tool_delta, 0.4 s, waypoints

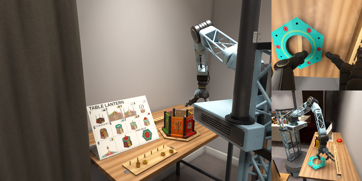R 535 501 1520, 0 100 0, -65 0 76, 58, tips 0 -41 176, 30 125 157, 0 40 179, -30 125 157. Base. Camera 1377, 0 21 98, 100 2 0

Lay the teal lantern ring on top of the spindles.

R501501527499499501501t500500500i500499501m500500500r500500500 B500500500
